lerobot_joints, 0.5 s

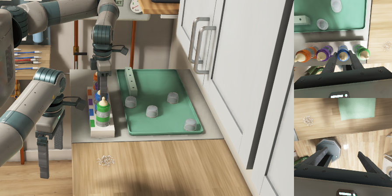R joints 94 63 -80 144 103 -97 82, 375 -282 182, 0 0 -100, 0 -100 0, 128. L joints 90 54 -90 139 -91 90 -74, 421 231 113, 2 0 -100, 37 -93 1, 49. Torso joints 757. Base. Camera 716 -1343 1052, -6 86 -51, 99 12 8
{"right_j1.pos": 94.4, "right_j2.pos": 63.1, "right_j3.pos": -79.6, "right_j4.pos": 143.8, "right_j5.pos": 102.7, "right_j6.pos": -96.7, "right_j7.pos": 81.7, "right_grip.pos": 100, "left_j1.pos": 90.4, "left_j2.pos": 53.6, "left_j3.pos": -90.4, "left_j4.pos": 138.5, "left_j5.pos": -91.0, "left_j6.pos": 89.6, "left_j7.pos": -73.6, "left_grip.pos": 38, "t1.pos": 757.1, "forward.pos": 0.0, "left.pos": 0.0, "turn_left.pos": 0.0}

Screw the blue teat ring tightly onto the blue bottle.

{"right_j1.pos": 94.6, "right_j2.pos": 63.1, "right_j3.pos": -79.5, "right_j4.pos": 143.8, "right_j5.pos": 103.0, "right_j6.pos": -96.8, "right_j7.pos": 81.7, "right_grip.pos": 100, "left_j1.pos": 89.8, "left_j2.pos": 53.4, "left_j3.pos": -89.5, "left_j4.pos": 138.5, "left_j5.pos": -90.8, "left_j6.pos": 90.3, "left_j7.pos": -77.8, "left_grip.pos": 30, "t1.pos": 756.4, "forward.pos": -0.1, "left.pos": -0.2, "turn_left.pos": 0.0}
